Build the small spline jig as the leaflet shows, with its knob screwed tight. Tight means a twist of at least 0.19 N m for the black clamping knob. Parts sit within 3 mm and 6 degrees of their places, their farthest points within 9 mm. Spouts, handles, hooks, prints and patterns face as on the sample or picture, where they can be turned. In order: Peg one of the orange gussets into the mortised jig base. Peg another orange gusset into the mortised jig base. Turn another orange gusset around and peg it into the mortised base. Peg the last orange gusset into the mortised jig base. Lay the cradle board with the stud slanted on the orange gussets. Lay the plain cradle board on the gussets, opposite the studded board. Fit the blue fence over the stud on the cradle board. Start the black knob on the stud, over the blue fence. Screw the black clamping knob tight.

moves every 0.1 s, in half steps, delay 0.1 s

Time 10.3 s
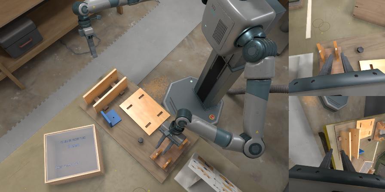C564 R432763444514587452542451424035e487725528 L526792310466587463426500567033e629747309

L485546481498500500490
L491526491
L498510496
hold
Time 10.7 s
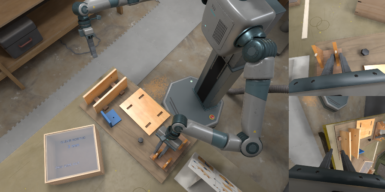C564 R432764444514587452542451424035e487725528 L523800307467587463426500567023e628750311

L502498502500502500476
hold
hold
hold
L502494500
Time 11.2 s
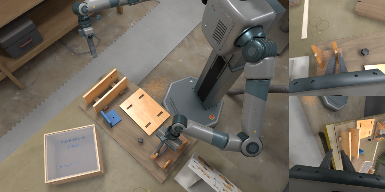C564 R432764444514587452542451424035e487725528 L524800307466587463426500568010e628750311

L502474500
L500452502
L495434514
L484430531
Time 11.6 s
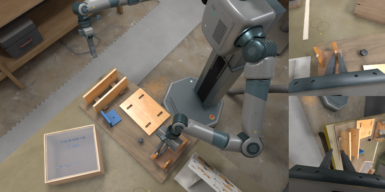C564 R432764444514587452542451424035e487725528 L523797307466587463427500568010e628749310

L465438565e427508510
L447452596e399500512
L433468619500502500500e378482509
L428478630e368460504
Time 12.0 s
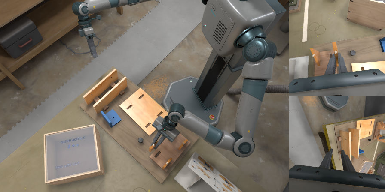C564 R432764444514587452542451424035e487725528 L517786318466587463427500568010e618749310

L426490632502504500500e364448506
L428496634502504500500e361442515
L428502632502506500500e359436525
L428504632e358432535
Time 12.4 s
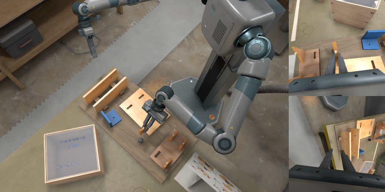C564 R431764444514587452542451424035e487725528 L504784340466587463428501569010e595741312

L428510632500504500500e361440549
L428514630500504500500e367454566
L431524626e384478579
L437530615e400482580
